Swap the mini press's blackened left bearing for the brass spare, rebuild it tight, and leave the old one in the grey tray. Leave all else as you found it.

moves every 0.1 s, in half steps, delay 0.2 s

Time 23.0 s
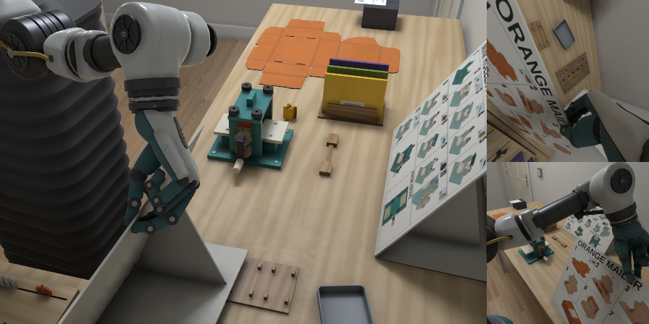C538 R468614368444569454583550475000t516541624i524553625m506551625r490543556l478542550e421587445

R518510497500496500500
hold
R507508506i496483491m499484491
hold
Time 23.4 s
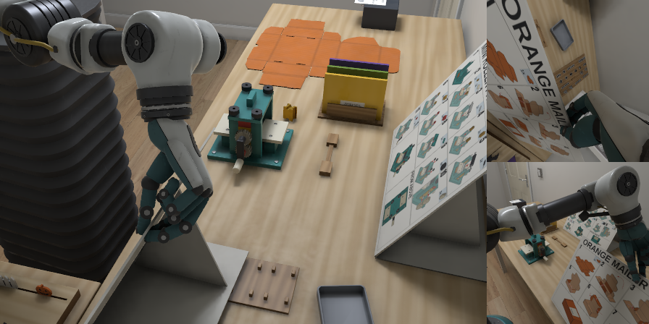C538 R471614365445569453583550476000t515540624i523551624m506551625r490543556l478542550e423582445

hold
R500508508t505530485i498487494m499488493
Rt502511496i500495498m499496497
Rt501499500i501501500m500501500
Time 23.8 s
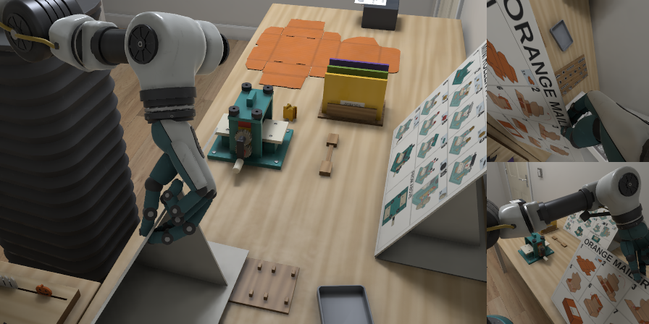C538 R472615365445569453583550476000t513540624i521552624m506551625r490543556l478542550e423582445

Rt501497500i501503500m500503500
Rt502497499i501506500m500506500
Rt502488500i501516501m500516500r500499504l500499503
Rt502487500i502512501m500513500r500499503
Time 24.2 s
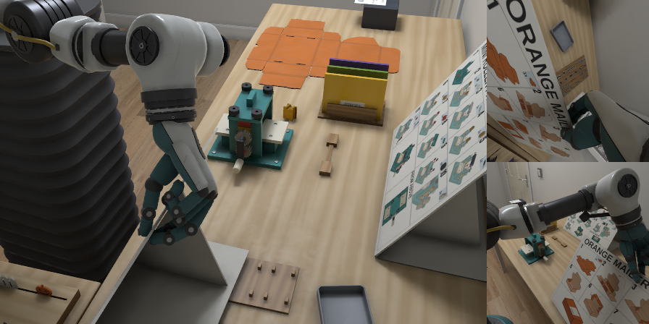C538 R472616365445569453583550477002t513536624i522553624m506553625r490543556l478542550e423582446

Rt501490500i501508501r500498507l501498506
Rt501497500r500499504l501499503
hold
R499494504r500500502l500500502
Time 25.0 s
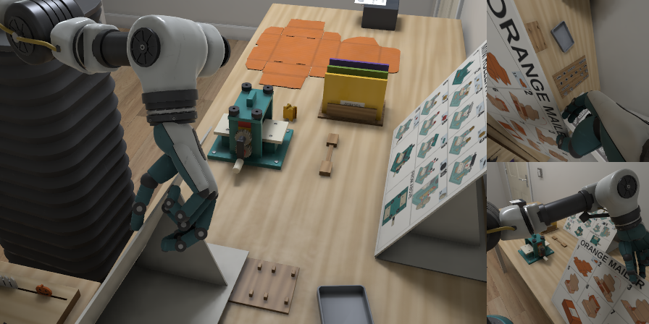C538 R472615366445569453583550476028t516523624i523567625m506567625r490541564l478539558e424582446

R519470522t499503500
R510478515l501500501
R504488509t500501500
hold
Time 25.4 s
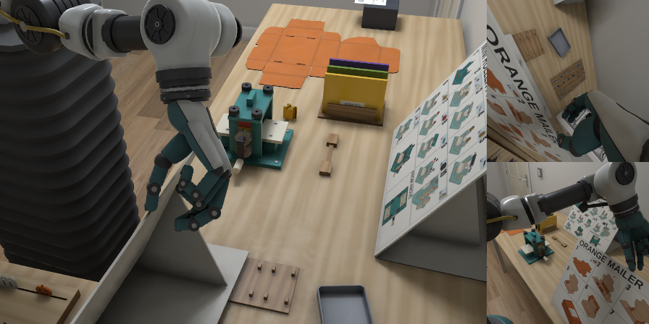C538 R476610370445569453583550477026t515526624i523567625m506567625r490541565l478539559e426578448

Rt500499500
hold
R499492504t500497500i501503500m500502500
R499480504
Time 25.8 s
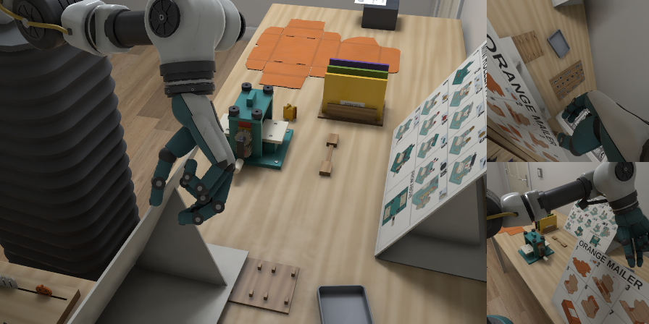C538 R477609370445569453583550477025t515527624i523567625m506567625r490541566l479539560e427577448

R497466503
R494456505501506496500
R492456506506512495500
R486470511511526491500
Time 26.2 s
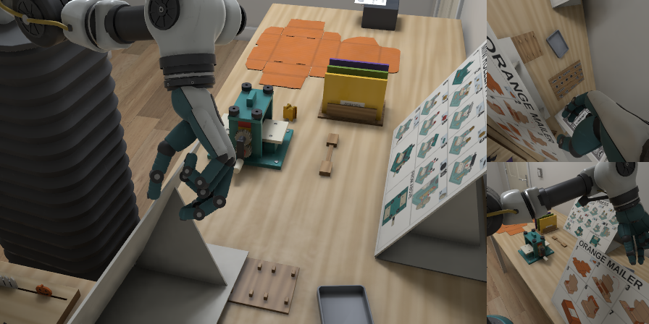C538 R477605370445569453583550476030t515524624i524570625m506569625r490541566l479539560e427575448

R481482515513538483500
R476492518512546479500
R474494517513548477500
R472494517512550474500
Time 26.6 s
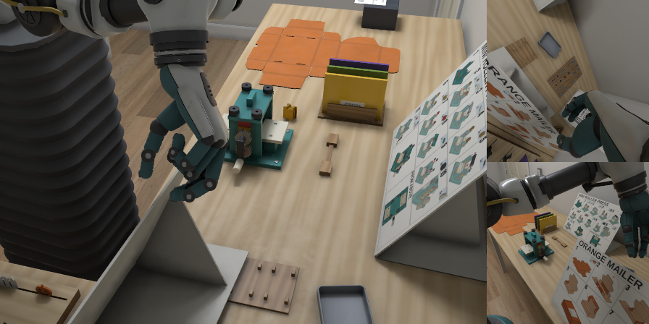C538 R474600373444578471581544462031t515524624i524570625m506569625r490541566l479539560e427573446

R474494519508550473500
R474496519504552472500
R473496521502552473500
R471496521498554472500
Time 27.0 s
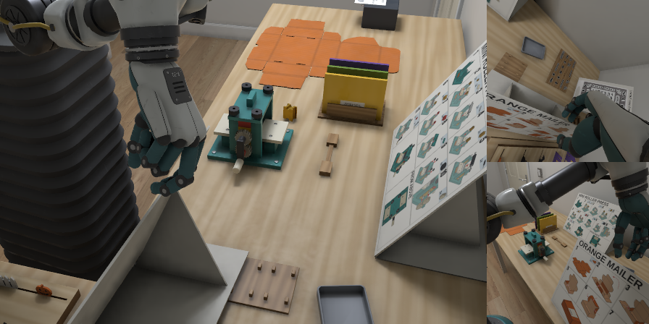C538 R469600377455589497570533436031t515524624i524570625m506569625r490541566l479539560e421582443

R471496521496554472500
R470496523493556473500
R472496523488556476500
R474496526486556477500
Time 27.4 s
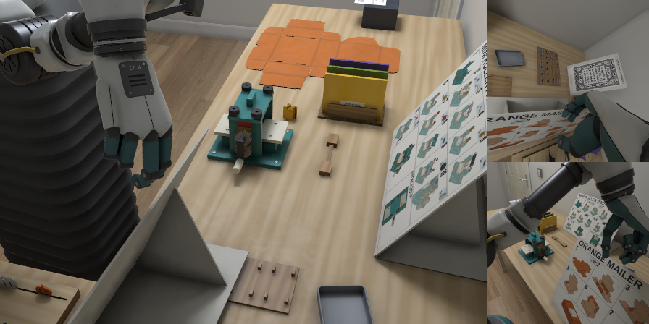C538 R464600382477597508544518412031t515524624i524570625m506569625r490541566l479539560e415594443

R476496526485554479500
R482496520486542483500
R486498513490528491500
R491498508495514496500
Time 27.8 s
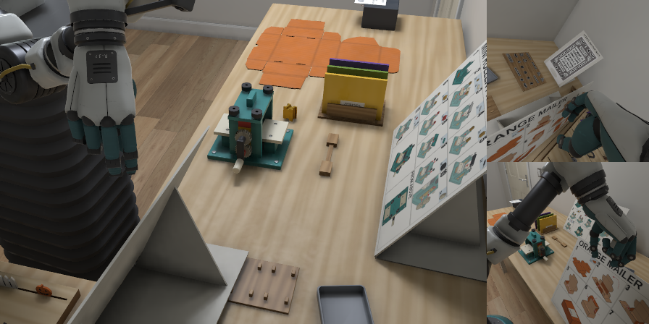C538 R460600386497600503507503400031t515524624i524570625m506569625r490541566l479539560e411603447

hold
R499496504500500500500
hold
hold
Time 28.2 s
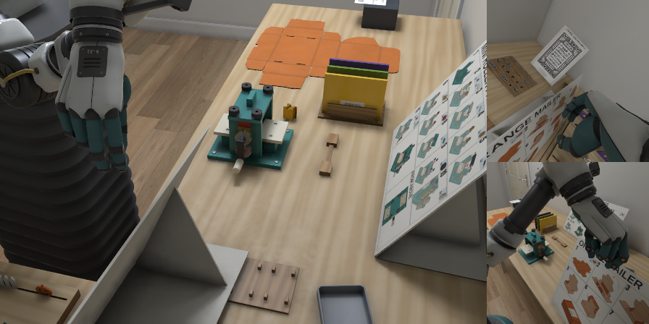C538 R459601387500600500498500400031t515524624i524570625m506569625r490541566l479539560e411604448

B499506506
B496516516
R502494509 B493527527
B490537537
B487545545
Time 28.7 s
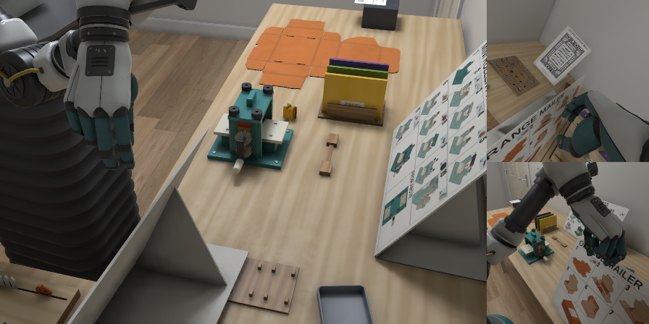C538 R462601390500600501500501400031t515524624i524570625m506569625r490541566l479539560e413604453

B486550551
B485552554
B485551553
B486548550
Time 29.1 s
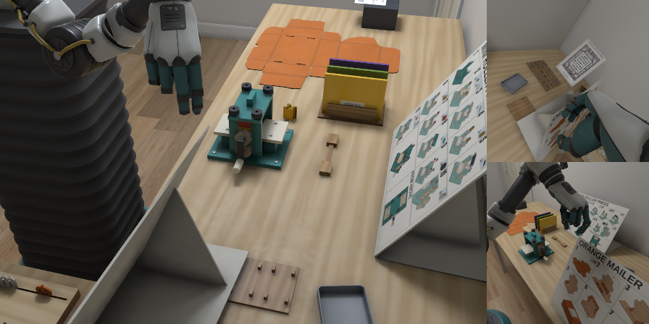C538 R485600430500600500516500401031t515524624i524570625m506569625r490541566l479539560e429604486

B487544545
B490536537
B493527528
B496516517
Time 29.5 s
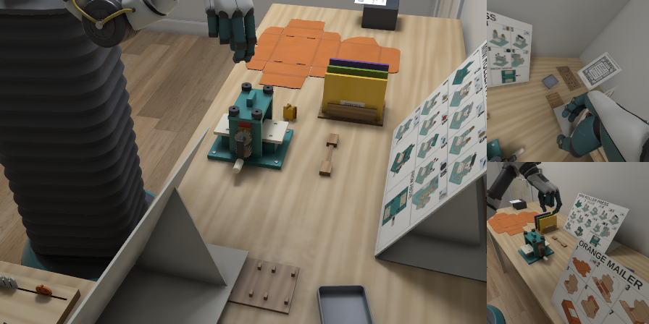C538 R500600468500600500530500404031t515524624i524570625m506569625r490541566l479539560e436604513

hold
hold
hold
hold
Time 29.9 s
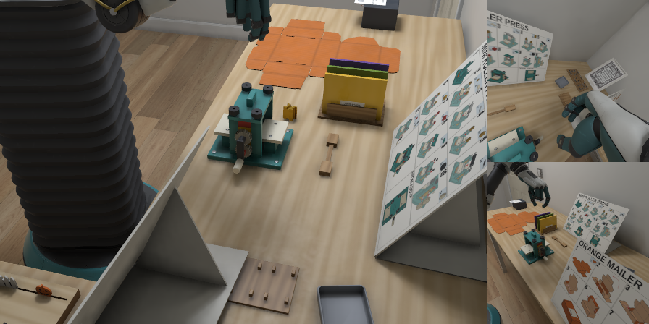C538 R504600480500600499534499406031t515524624i524570625m506569625r490541566l479539560e437604520

hold
hold
hold
hold
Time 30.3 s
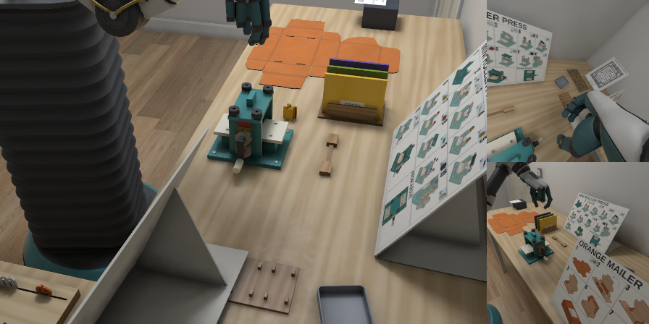C538 R504601479500600500534500406031t515524624i524570625m506569625r490541566l479539560e437604520

hold
R497492503500502500500
R493490508500506500500
R490512512500512500500
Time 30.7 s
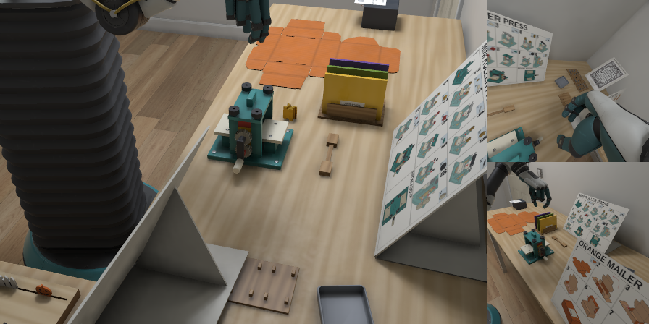C538 R504601479500600500533500406031t515524624i524570625m506569625r490541566l479539560e437604520

R485540514500520500500
R478570519500528500500
R477588522500534500500
R475596522500536500500
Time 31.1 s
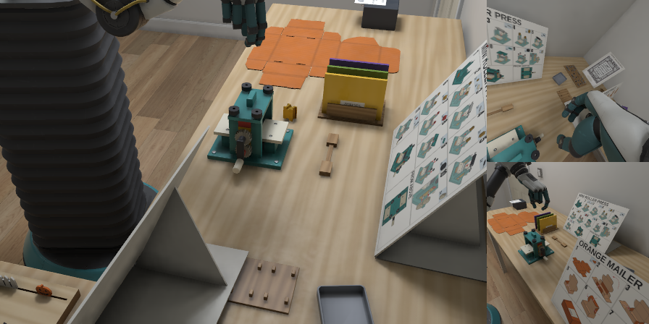C538 R502606481500600500522500403031t515524624i524570625m506569625r490541566l479539560e435609523

R475594522500536500500
R477588522500534500500
R479580521500530500500
R486556513500518500500
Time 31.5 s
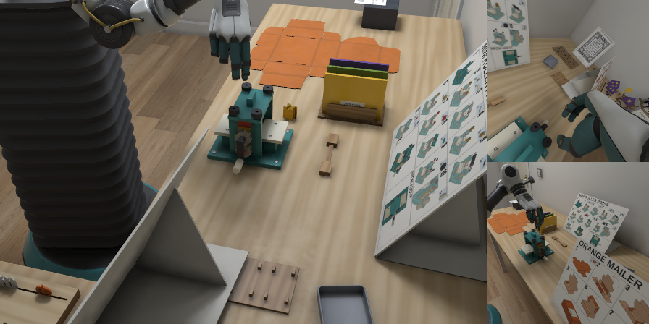C538 R497627485500600500496500400031t515524624i524570625m506569625r490541566l479539560e428617529

R494536507500508500500
R497516503
hold
hold
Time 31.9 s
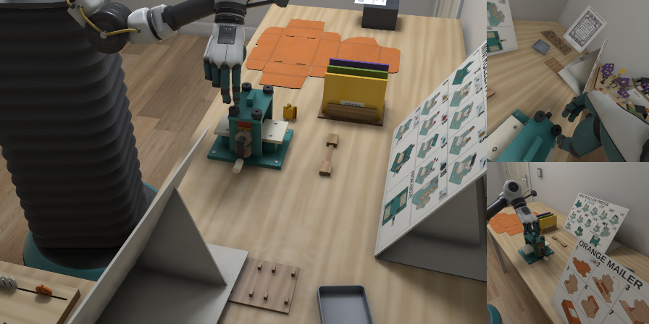C538 R495639488500600500484500401031t515524624i524570625m506569625r490541566l479539560e425619530

hold
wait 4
R499498502500510500500
R499504502500520500500
R499512504498528499500
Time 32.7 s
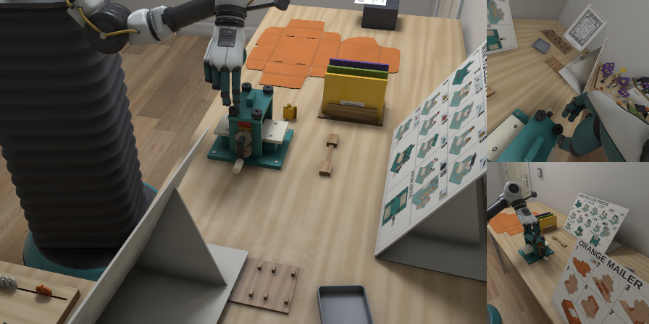C538 R495640488500600500481500402031t515524624i524570625m506569625r490541566l479539560e426619530

R497518503498530499500
R497522503500520500500
R497526503
R498522501500502500500
